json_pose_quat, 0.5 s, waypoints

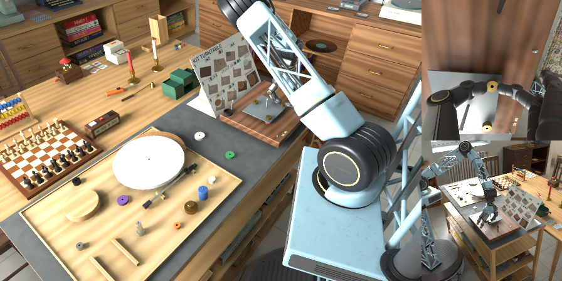R 283 -608 895, -5 2 -100, -95 30 5, 18, tips 0 -21 158, 30 107 170, 0 20 159, -30 106 171. Base. Camera 223 590 1709, 25 -70 -67, -95 -32 -1
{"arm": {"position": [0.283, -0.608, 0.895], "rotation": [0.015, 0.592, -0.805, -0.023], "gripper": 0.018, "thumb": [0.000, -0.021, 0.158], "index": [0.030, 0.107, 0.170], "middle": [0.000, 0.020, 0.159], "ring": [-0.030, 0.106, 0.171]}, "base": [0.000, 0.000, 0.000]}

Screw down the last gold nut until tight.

{"arm": {"position": [0.284, -0.606, 0.895], "rotation": [0.006, 0.230, -0.973, -0.026], "gripper": 0.002, "thumb": [0.000, -0.009, 0.151], "index": [0.030, 0.096, 0.176], "middle": [0.000, -0.001, 0.148], "ring": [-0.030, 0.097, 0.175]}}
